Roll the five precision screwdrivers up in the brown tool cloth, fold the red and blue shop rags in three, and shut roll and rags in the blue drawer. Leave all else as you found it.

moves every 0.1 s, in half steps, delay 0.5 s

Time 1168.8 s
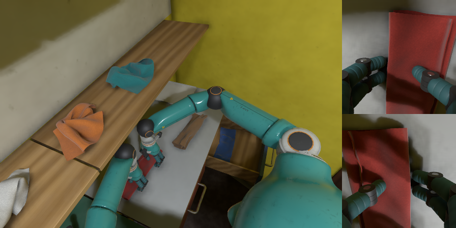C545 R461705378496600502587504451034t500474645i512525647m488525647e532636403 L445705349496600502413496549034t500526646i512475647m488475647e445639274

Rt500499501
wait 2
R498502502t500505500i500495500m500495500 L498502502t500495500i500505500m500505500
R496502501t500506500 L496502501
R495502503t500506500i500495500m500495500 L493502503t500495500i500506500m500505500
R495502503t500506500i500495500m500495500 L493502503t500495500i500506500m500505500
Rt500506500i500495500m500495500 L495502503t500495500i500505500m500505500
R496502501t500506500i500495500m500495500 L495502503t500495500i500505500m500505500
R495504503t500506500i500495500m500495500 L495502503t500495500i500506500m500505500
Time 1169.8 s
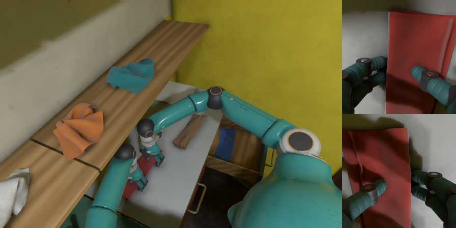C545 R461705378496600502587504450030t500476646i512523647m488523647e532636403 L445706349496600502413496549030t500524646i512477647m488477647e445639274

R495504503t500506500i500495500m500494500 L493502503t500495500i500506500m500505500
R495504503t500506500i500494500m500494500 Lt500495500i500506500m500505500
R495504503t500506499i500494499m500494499 L494502501t500495500i500506500m500506500
Rt500506499i500494499m500493499 L493502503t500494500i500506500m500506500
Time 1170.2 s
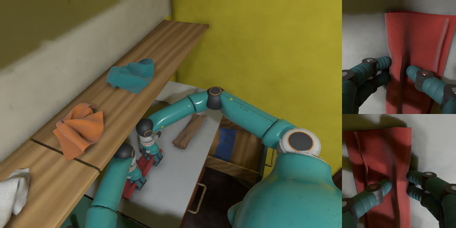C545 R460705378496600502587504451017t500482646i512517647m488517647e532636402 L444706350496600502413496549018t500518646i512483647m488483647e446639275

R497504504t500506499i500494499m500493499 L493502503t500494499i500507499m500506499
R495504503t500501500 L493502503t500494499i500507499m500507499
R495504503i500494499m500496499 Lt500494499i500507499m500507499
Rm500498499 L496502501t500499500i500508499m500507499
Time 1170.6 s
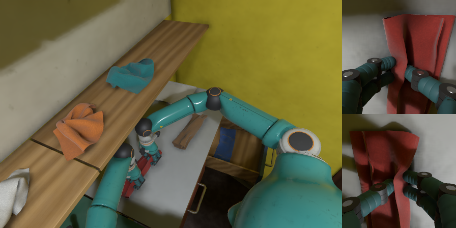C545 R458705379496600502587505451007t500488646i512512647m488512647e531636402 L443706350496600502413496549008t500513646i512489647m488487647e446639275

Ri500494499 Lt500498499i500504498m500504498
Ri500494499 Lt500493497i500507497m500507497
Ri500493499 L498504500t500489495i500508496m500508496
Rt500504498i500497498m500496498 Lt500489496
